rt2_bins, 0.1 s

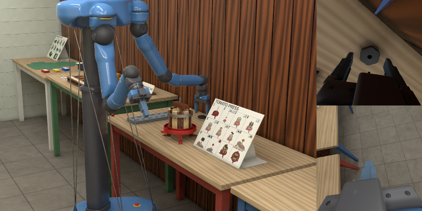R 460 -514 1093, 53 -41 -75, -61 -79 0, 0. L 356 634 807, 0 0 -100, 98 -21 0, 77. Base. Camera 1344 -2433 1673, -38 89 -25, 92 39 0

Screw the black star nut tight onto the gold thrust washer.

0 128 128 128 128 128 128 255 128 128 120 128 128 128 47 128 128 128
